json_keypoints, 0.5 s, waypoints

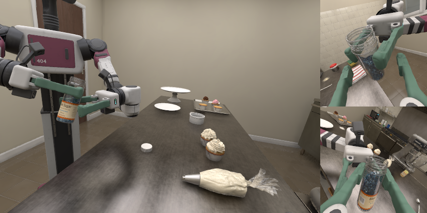R 594 65 227, 19 94 -28, 97 -14 20, 36. L 596 55 189, 35 -94 -6, -94 -35 -4, 100. Camera 1045 44 318, -81 53 -27, 52 85 10
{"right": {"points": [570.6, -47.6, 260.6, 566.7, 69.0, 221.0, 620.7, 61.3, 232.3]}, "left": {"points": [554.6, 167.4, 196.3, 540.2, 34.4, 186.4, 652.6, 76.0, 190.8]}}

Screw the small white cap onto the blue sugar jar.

{"right": {"points": [570.6, -46.1, 259.1, 571.9, 69.8, 219.7, 619.0, 62.6, 230.0]}, "left": {"points": [521.6, 243.8, 206.4, 527.4, 110.6, 191.1, 623.0, 173.1, 154.3]}}
